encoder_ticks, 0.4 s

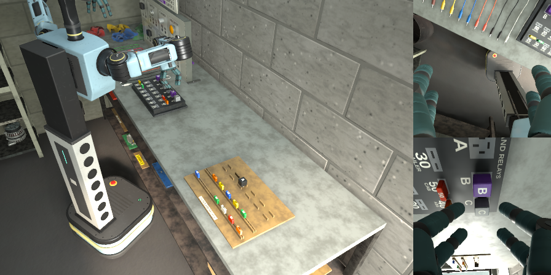R joints 99 33 -111 100 93 -99 91, 431 -197 963, -14 -41 -90, 91 -41 4, 39, tips 19 -28 131, 19 27 131, -19 27 131, -19 -27 131. L joints 153 53 -122 98 -52 107 -49, 401 271 1261, 0 0 -100, 0 -100 0, 112, tips 19 66 131, 19 -66 131, -19 -66 131, -19 66 131. Torso joints 732. Base. Camera -718 -1222 1828, 64 44 -63, 58 -82 1
3174,2419,790,3190,3102,923,3080,39,19,-28,131,19,27,131,-19,27,131,-19,-27,131,3794,2649,662,3165,1455,3262,1485,112,19,66,131,19,-66,131,-19,-66,131,-19,66,131,732,0,0,2048

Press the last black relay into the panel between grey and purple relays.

3221,2693,731,3400,3021,913,3019,39,19,-28,131,19,28,131,-19,27,131,-19,-27,131,3794,2648,662,3165,1455,3263,1485,112,19,66,131,19,-66,131,-19,-66,131,-19,66,131,731,0,0,2048
